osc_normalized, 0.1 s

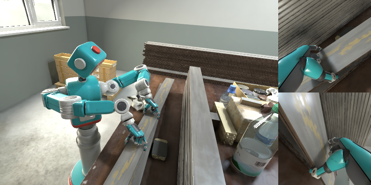R 469 112 70, 31 -31 -90, 75 66 3, 45, tips 10 -6 79, 10 69 79, 4 30 43, -7 27 39, -14 27 35. L 333 265 73, 28 -32 -90, -75 -66 0, 42, tips 8 3 81, 10 -70 79, 5 -29 42, -7 -27 38, -15 -27 34. Camera 821 -93 534, -76 44 -48, 47 88 6

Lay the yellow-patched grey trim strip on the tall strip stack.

[-0.015, -0.016, 0.016, 0.000, 0.000, -0.019, 0.05, 0.000, 0.000, 0.000, 0.000, 0.000, 0.000, 0.000, 0.000, 0.000, 0.000, 0.000, 0.000, 0.000, 0.000, 0.000, 0.001, 0.001, 0.018, 0.001, -0.003, -0.011, 0.13, 0.000, 0.000, 0.000, 0.000, 0.000, 0.000, 0.000, 0.000, 0.000, 0.000, 0.000, 0.000, 0.000, 0.000, 0.000]
